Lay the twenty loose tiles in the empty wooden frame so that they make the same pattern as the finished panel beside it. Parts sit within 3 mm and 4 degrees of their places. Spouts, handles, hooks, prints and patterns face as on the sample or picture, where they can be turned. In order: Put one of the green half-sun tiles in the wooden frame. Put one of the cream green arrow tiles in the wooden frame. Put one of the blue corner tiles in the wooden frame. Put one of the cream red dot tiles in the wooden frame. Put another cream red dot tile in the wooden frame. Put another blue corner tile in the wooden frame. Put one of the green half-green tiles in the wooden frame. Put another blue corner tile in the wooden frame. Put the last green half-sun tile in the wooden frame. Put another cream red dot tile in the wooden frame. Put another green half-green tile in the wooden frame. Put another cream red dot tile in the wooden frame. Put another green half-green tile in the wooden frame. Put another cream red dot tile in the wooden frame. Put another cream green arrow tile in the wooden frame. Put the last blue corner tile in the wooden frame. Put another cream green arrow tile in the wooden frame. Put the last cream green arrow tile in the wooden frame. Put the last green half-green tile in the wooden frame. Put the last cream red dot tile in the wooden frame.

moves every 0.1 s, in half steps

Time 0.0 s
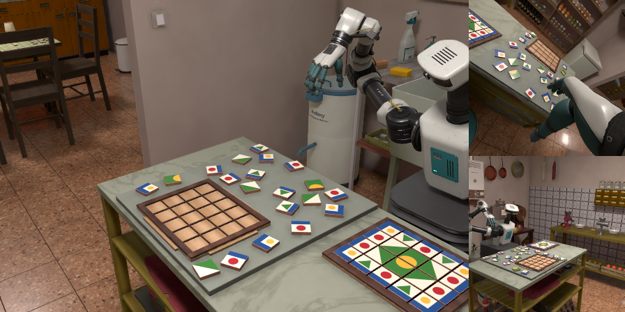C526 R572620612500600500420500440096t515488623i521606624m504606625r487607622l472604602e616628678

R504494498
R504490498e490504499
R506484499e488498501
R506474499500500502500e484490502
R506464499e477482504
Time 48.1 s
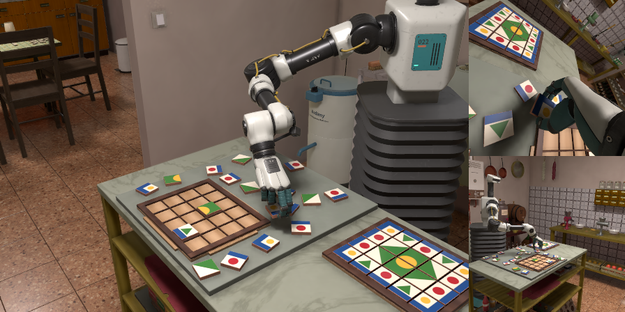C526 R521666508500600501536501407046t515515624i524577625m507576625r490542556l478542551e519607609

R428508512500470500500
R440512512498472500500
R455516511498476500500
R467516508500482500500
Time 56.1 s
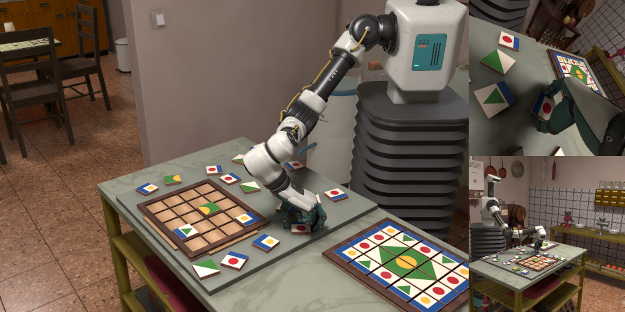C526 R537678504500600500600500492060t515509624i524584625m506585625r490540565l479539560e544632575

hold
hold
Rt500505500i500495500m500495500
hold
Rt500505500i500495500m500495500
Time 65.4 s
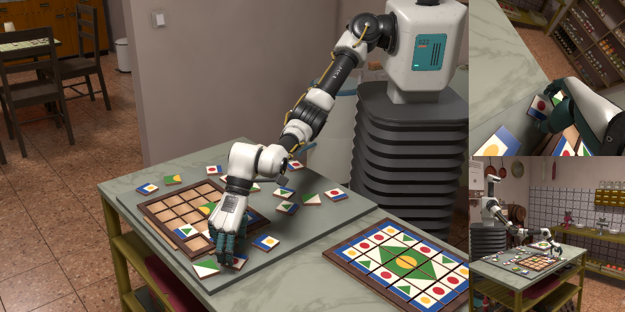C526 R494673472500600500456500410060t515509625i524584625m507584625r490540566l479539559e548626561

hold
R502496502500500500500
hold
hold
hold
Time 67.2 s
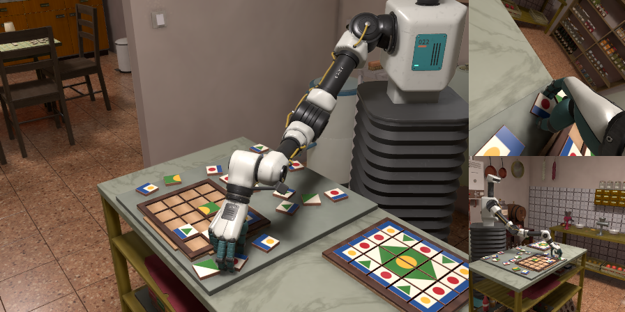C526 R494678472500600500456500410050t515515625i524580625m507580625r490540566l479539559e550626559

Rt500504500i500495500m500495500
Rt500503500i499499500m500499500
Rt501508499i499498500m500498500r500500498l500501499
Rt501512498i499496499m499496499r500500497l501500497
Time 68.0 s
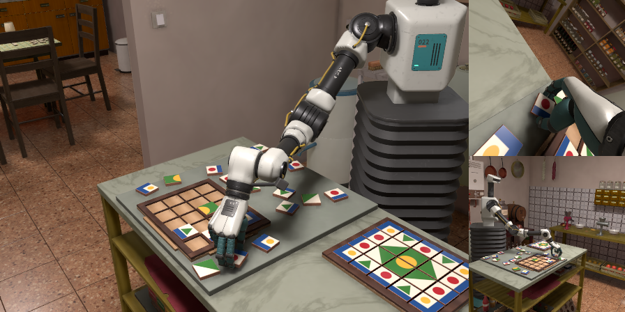C526 R494674472500600500455500411046t515517624i524577625m507578625r490540561l479539555e549627560

R503454506500522500500i499493499r500500497l500500498
R503460512500532500500
R502466516500538500500m499494499r500501497l500501498
R502474522500542500500
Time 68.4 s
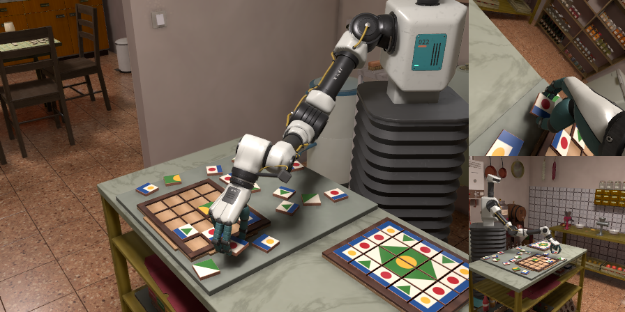C526 R494668474500600500436500423046t515516624i524577625m506578625r491541558l479540552e549629562

R499478524500542500500
R499486526500542502500r499501499l500501499
R501492528500542502500
R503496528500542500500
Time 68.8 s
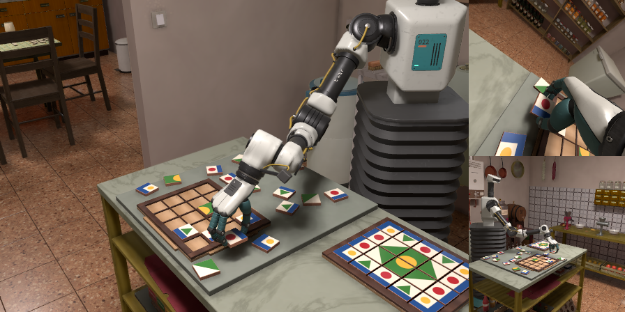C526 R493666479500600500416499445046t515516624i524577625m506578625r490541557l478541551e551631564

R501496528500542500500r500502499l500501500
R499498528502542500500
R499496530502542500500
R501496528500542500500
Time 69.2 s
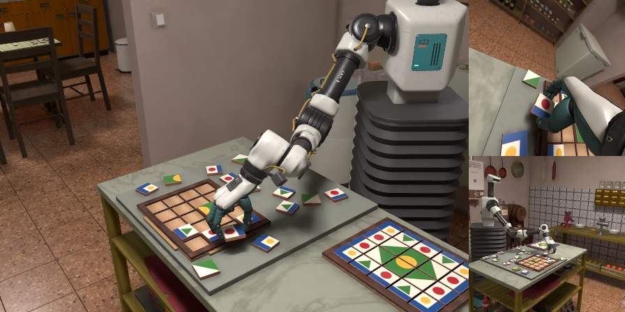C526 R493666485500600500404500472046t515516624i524577625m506578625r490543556l478542551e553632563

R501496528500542500500
R501496528500542500500
R501494530500542500500
R501496530500542500500
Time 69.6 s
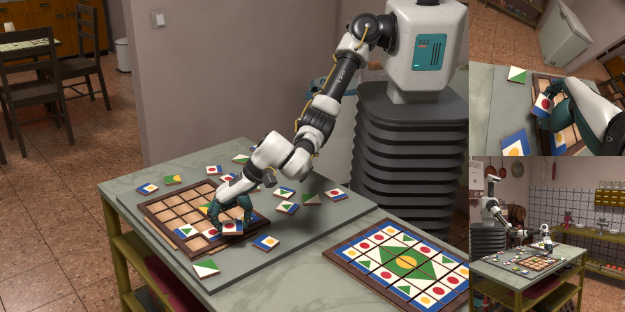C526 R493666490500600500400500501046t515516624i524577625m506578625r490543556l478542551e555632562

R501496528502542500500
R501496528502542500500
R501496528500542500500
R501494528500542500500
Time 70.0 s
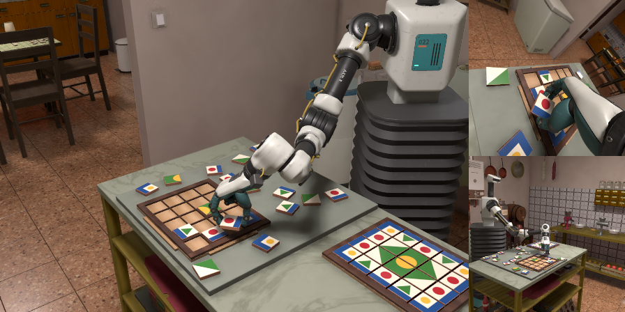C526 R492666495500600500404500527046t515516624i524577625m506578625r490543556l478542551e556631559

R501494528500542500500
R501496528500542500500
R499496526500542500500
R499500524500542500500
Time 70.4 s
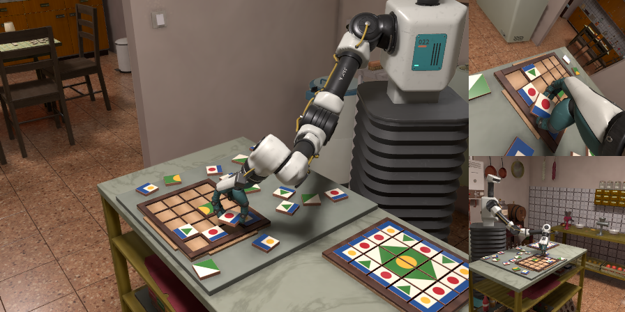C526 R492666500500600500418500557046t515516624i524577625m506578625r490543556l478542551e556628556

R500504520500542500500
R502510516502538500500
R503514512502532500500
R503514510500526500500
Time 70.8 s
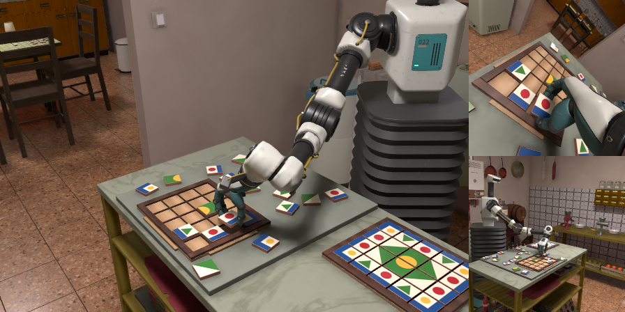C526 R492669503500600500433500574046t515516624i524577625m506578625r490543556l478542551e556623551

R501514508500520500500
R501508506500512500500
R504504504500506500500
hold
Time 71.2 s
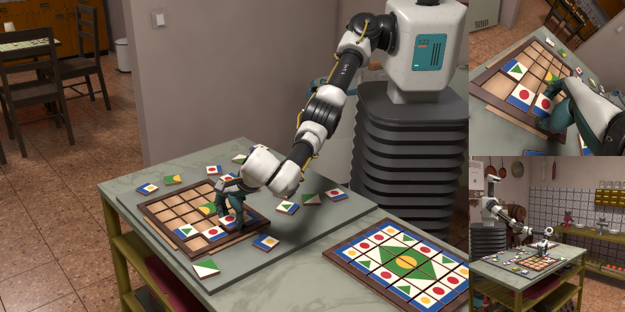C526 R492672504500600500441500581046t515516624i524577625m506578625r490543556l478542551e556620548

R504498502500502500500
hold
hold
hold
R504498502
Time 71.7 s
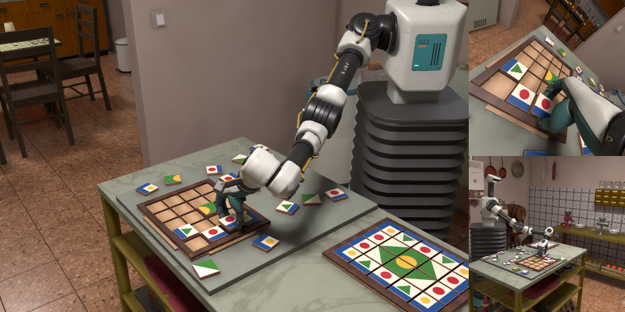C526 R492672504500600500441500581046t515516624i524577625m506578625r490543556l478542551e556619547

R504502502498500502500
R504506502
R502506504
R502502502
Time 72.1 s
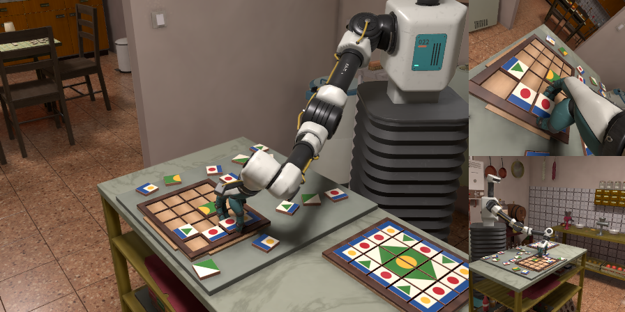C526 R492674504500600500441500581046t515516624i524577625m506578625r490543556l478542551e557620548

hold
hold
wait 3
R504496504
hold
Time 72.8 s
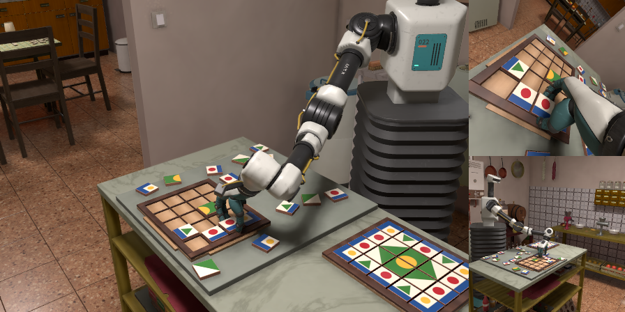C526 R492674504500600500441500581046t515516624i524577625m506578625r490543556l478542551e557619548

R504494504
hold
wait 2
Rt500506500i500497500m500497500
Rt499500500i500499500m500499500
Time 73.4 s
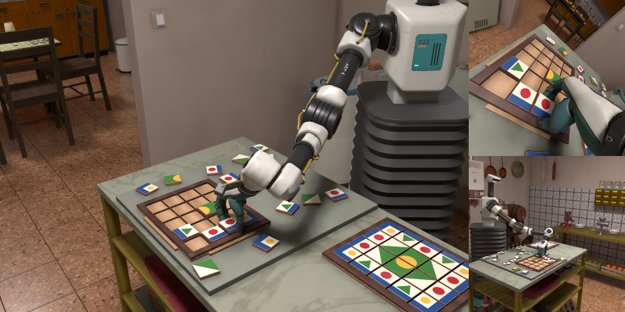C526 R492674504500600500441500581047t514516625i524578625m506578625r490543556l478542551e557620548

Rt500498500i500502500m500502500
Rt500496500i500504500m500504500
Rt501496500i500505500m500505500
Rm500503500r500499502l500499501
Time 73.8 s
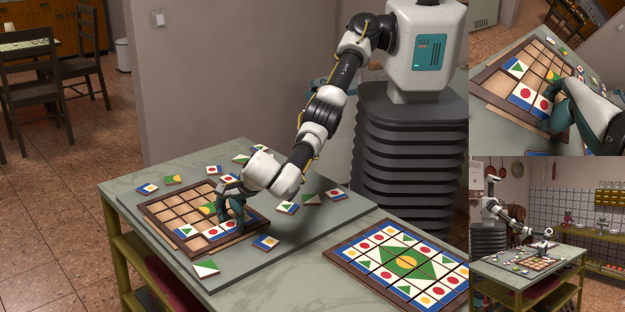C526 R492674504500600500441500581056t515511625i524582625m506582625r490543556l478542551e557620548

Rr500497503l501498503
Rr500497504l501497504
R504488502r500499506l501499505
R504474502
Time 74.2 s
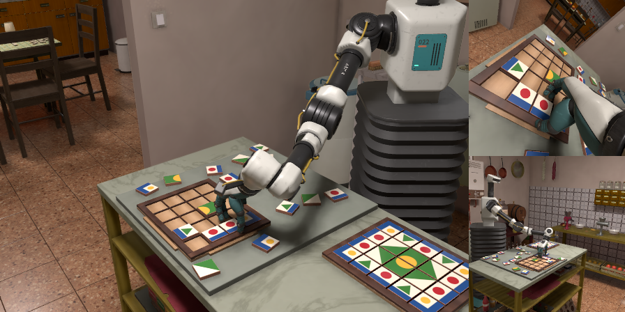C526 R492673504500600500441500581057t515510625i524583625m506583625r490540562l479539556e557620548

R506460501500498500500r500499503l500500502
R512456497500496500500r500500502l500500502
R525464489500492500500r500500502
R539480478500490500500l500500502
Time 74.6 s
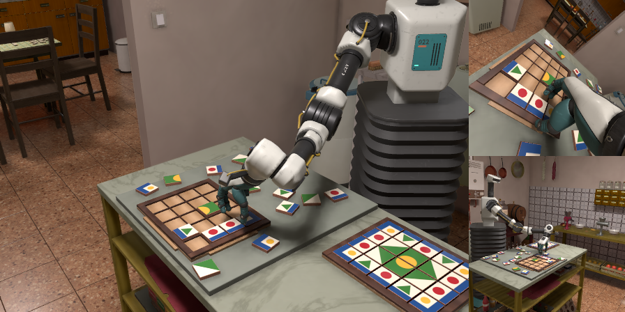C526 R494666502500600499439500579057t515510625i524583625m506583625r490540565l478539558e557621549

R550492469500488500500r500500501
R558496462500488500500
R558502462500488500500
R554508466500488500500
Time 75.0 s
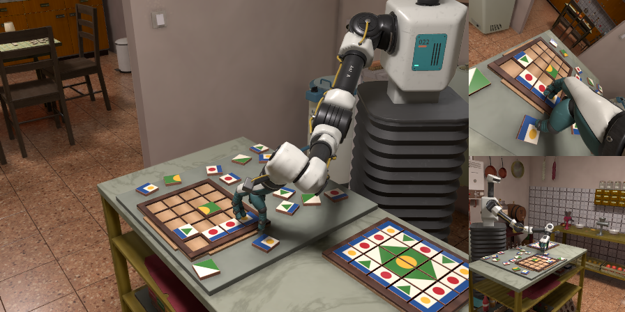C526 R506667494500600500432500573057t515510625i524583625m506583625r490540566l478539560e563623546

R545514473500488500500
R537518478500488500500
R528518483500490500500
R521516488500494500500
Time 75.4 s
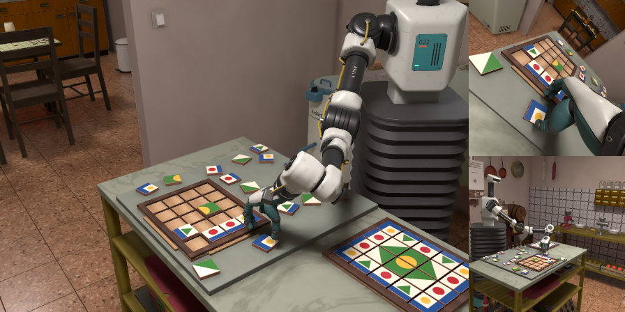C526 R512671489500600500427500568057t515510625i524583625m506583625r490540566l478539560e569623544

R515510492500496500500
R510506497
R506502501
R504500500
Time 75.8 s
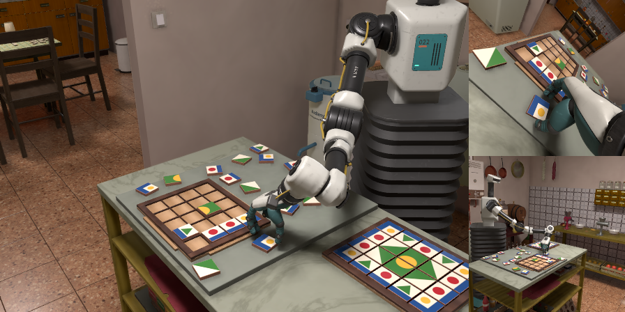C526 R514673488500600500426500567057t515510625i524583625m506583625r490540566l478539560e570623543

hold
hold
hold
R502502502
R502510502
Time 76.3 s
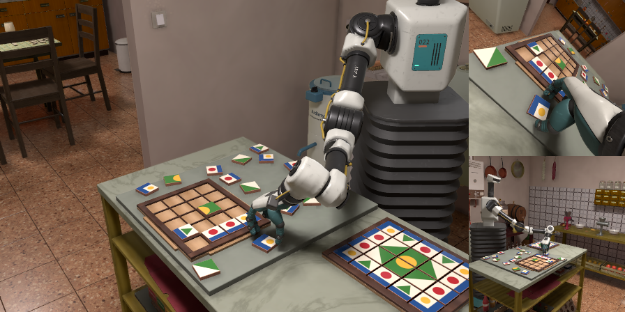C526 R514673488500600500426500567057t515510625i524583625m506583625r490540566l478539560e570623543

R502516502
R502516502
R502514502498498500500
R504508502
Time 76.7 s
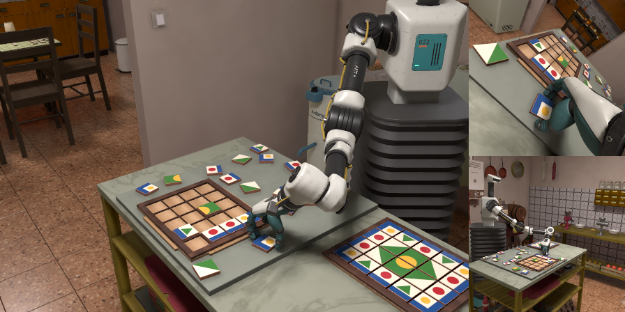C526 R514677488500600500426500567057t515510625i524583625m506583625r490540566l478539560e571623543

hold
R502498502
hold
R502496502
Rm500501500
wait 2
Rt500505500i500495500m500495500
hold
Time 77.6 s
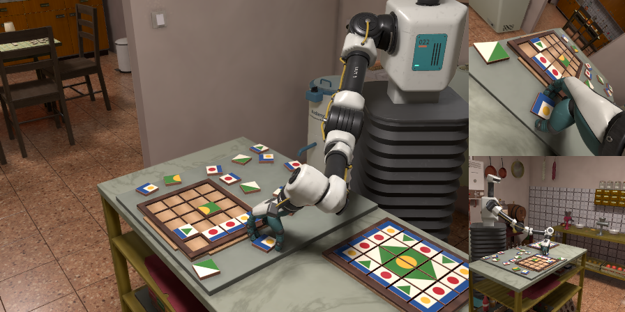C526 R514678488500600499425500567055t515511625i524582625m506582625r490540566l478539560e571623543

Ri500495500m500495500
Rt500504500i500495500m500495500
Rt500501500i500499500m500499500
Rt500506499i500498499m500498499r500500499l501500499
Rt501511498i499497499m500497499r500500497l501500497
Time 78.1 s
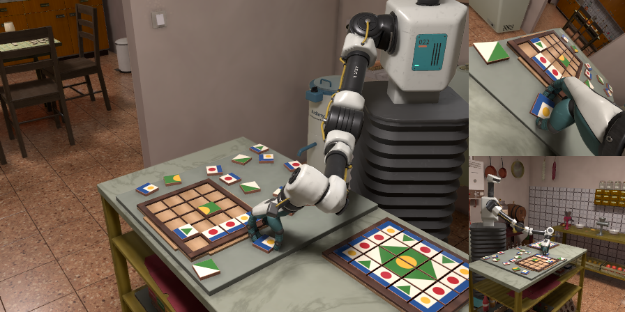C526 R514678488500600499425500567047t515515624i524578625m506578625r490540565l479539559e571623543

Rt501512498i499495499m500496499
R502486502i499493500m500494499r500500497l501500497
R502472502m500493499r500500497
R500460504500496500500r500500497l501500498
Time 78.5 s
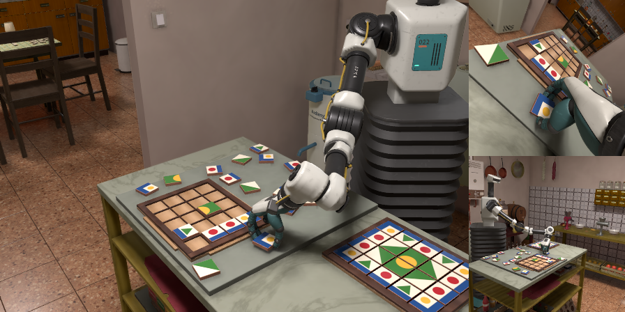C526 R514675488500600499425500566046t515516624i523577626m506577625r490540561l479539556e571623543

R496456504502486500500t500511499m500494499r500500497l500500498
R485458504500476502500
R475464503500466502500m500495499r500501497l500500498
R466470502500462500500
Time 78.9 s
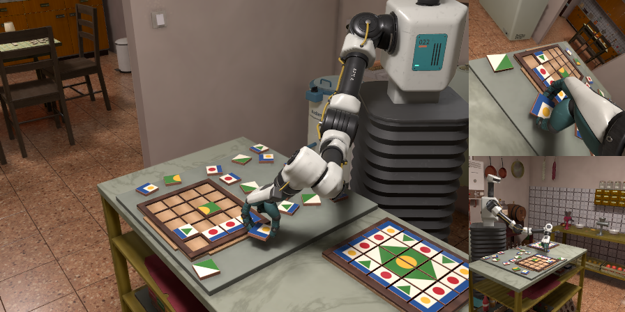C526 R511669488499600500416500555046t515515624i523577626m506577625r491540559l479539553e568627547

R460476502500460500500
R454484501500462500500r499501499l500501499
R450490501500462500500
R445494502500462500500
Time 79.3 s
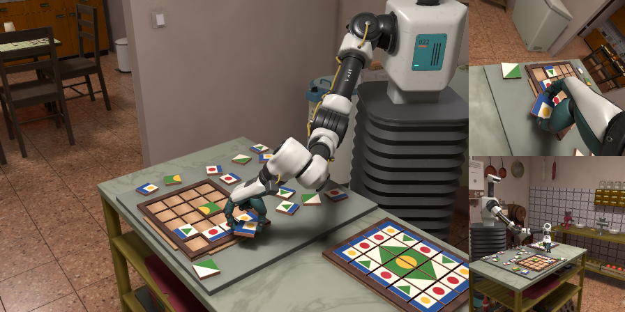C526 R500666488500600500404500527046t515516624i523577626m506577625r490541557l479540552e562629552

R445494502500460502500r500501499l500501499
R447496502498460502500
R447494502498460502500
R447494502500462500500
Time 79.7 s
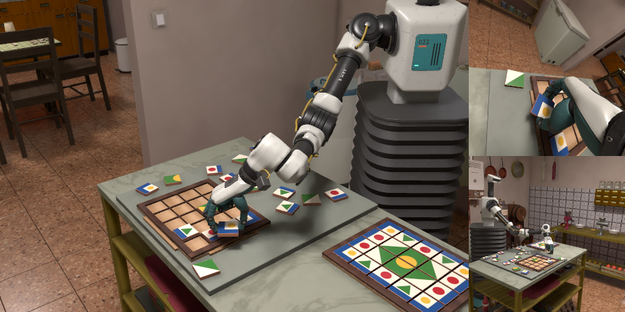C526 R490666488500600500400500503046t515516624i523577626m506577625r490542556l478541551e555629558

R447494502500462500500
R447496502498462500500
R451496503498462502500
R458498501500462502500
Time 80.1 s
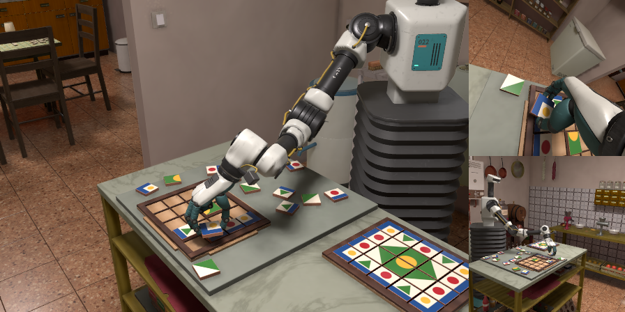C526 R478666488500600500404500473046t515516624i523577626m506577625r490542556l478541551e548627562

R464502502500462500500
R470506503500464500500
R475512503498466500500
R484516502498472500500
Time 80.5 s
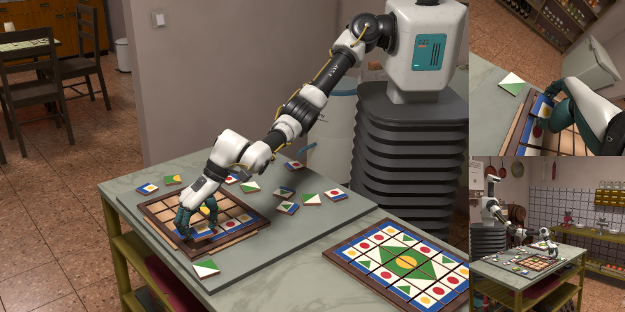C526 R472668488500600500412500452046t515516624i523577626m506577625r490542556l478541551e543624565

R488514503500478502500
R494510501500484502500
R498506502500490500500
hold
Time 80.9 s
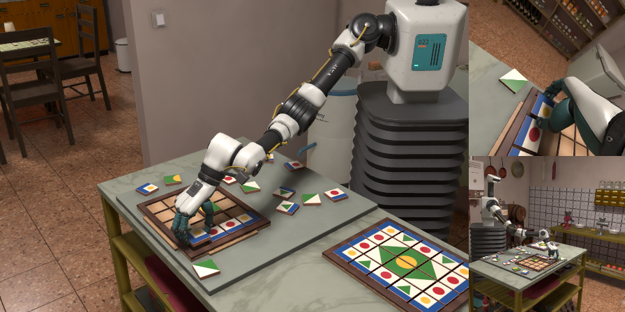C526 R470671488500600500419500442046t515516624i523577626m506577625r490542556l478541551e542623565

R502498502
hold
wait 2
R504498502
R502500502
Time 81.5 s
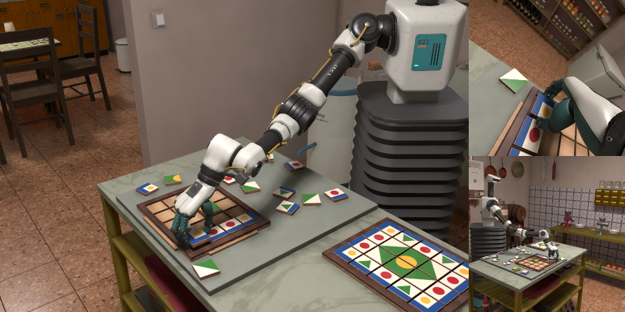C526 R470672488500600500419500442046t515516624i523577626m506577625r490542556l478541551e542623565

R502502502
R504502502
hold
hold
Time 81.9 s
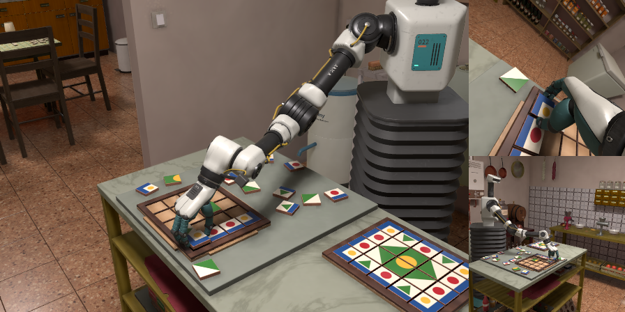C526 R470673488500600500419500442046t515516624i523577626m506577625r490542556l478541551e542623564

hold
R502496502
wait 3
Rt501506500i500497500m500497500
Rt501500500i500499500m500499500
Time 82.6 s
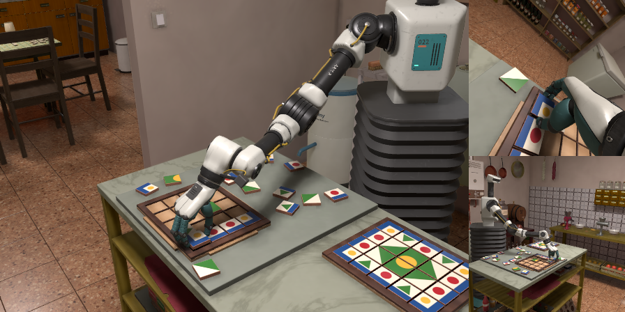C526 R470673488500600500419500442047t515515624i524577626m506577625r490542556l478541551e542623564

Rt500498500i500502500m500502500
Rt500496500i500504500m500504500
Rt500494500i500507500m500507500r500499502l500499501
Rr500497503l501497503
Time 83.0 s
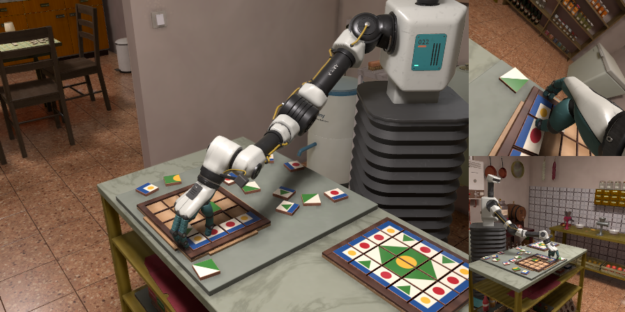C526 R470673488500600500419500442055t515511625i524581626m506581626r490542556l478541551e542623564

Rt500498500r500499506l501499505
Rr500500504l501500504
R504486502r500499503l501499503
R504472502r500500502l500500502
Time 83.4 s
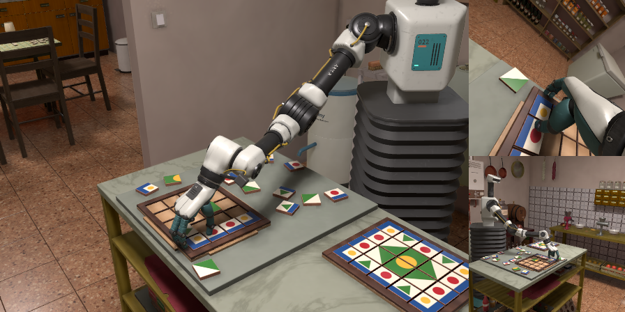C526 R470673488500600500419500442061t515509625i524584626m506585625r490540562l479539556e542623564

R499460508498504500500r500500502l500500502
R492458517500510500500r500500502
R482466532500516500500r500500502l500500502
R471480547500522500500r500500502
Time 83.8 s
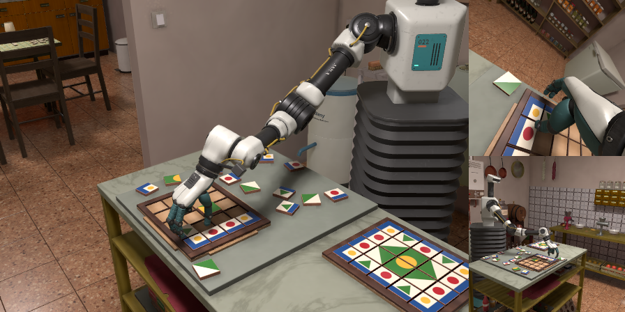C526 R468666491500600500415500447061t515509625i524584626m506585625r490540565l479539559e540623567

R459492564500524500500
R447494579500526500500
R442492588500524500500
R437492596500524500500
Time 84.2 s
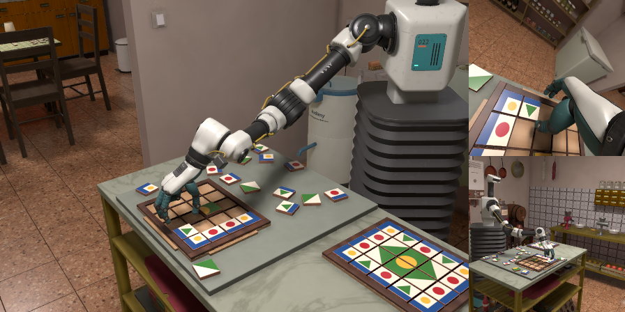C526 R458665505500600500408500462061t515509625i524584626m506585625r490540566l478539560e533622577

R435492600500524500500
R433494601500526500500
R437494596500526500500
R442492588500526500500
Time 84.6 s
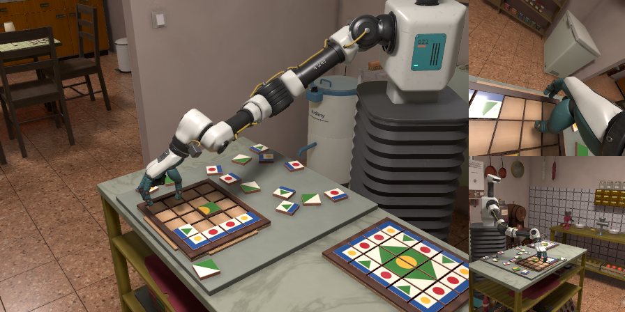C526 R444665524500600499402500479061t515509625i524584626m506585625r490540566l478539560e526617588

R454492573500522502500
R463494558500520502500
R478494538502514500500
R492496519
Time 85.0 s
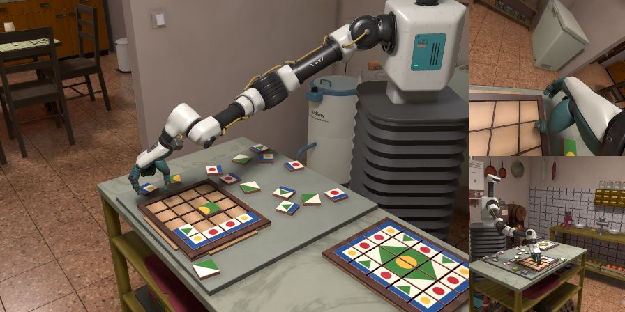C526 R436665535500600499400500491061t515509625i524585626m506585625r490540566l478539560e523613591

hold
hold
hold
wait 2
R506494501
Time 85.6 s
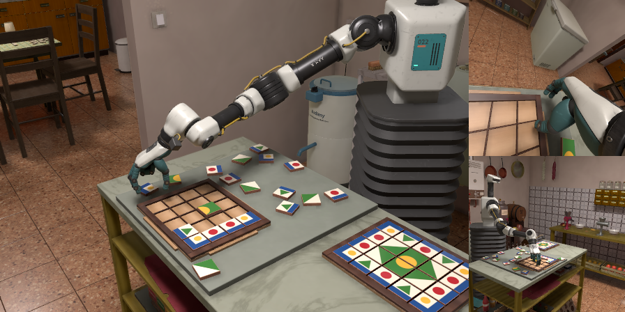C526 R435665537500600500400500493061t515509625i524585626m506585625r490540566l478539560e524613591

hold
hold
hold
B500500504
B500500516
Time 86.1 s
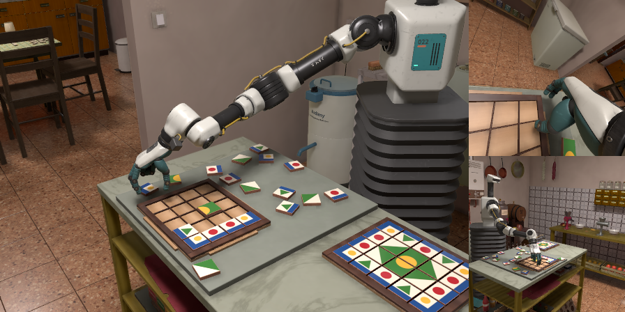C526 R436664535500600500400500492061t515509625i524585626m506585625r490540566l478539560e524613590

B500500532
B500500547
B500500560
B500500567
